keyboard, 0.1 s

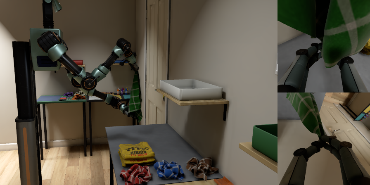R -18 145 1708, 32 69 65, -57 -41 71, 0, tips 0 -6 146, 12 3 147, -12 6 147. L -17 496 1734, 71 35 -61, -65 0 -76, 0, tips 0 5 145, 12 -4 148, -12 -2 145. Base. Camera 1413, 0 18 98, 100 -1 0

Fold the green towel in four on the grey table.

R> a1 s6 L> a6 r5 w10 i2
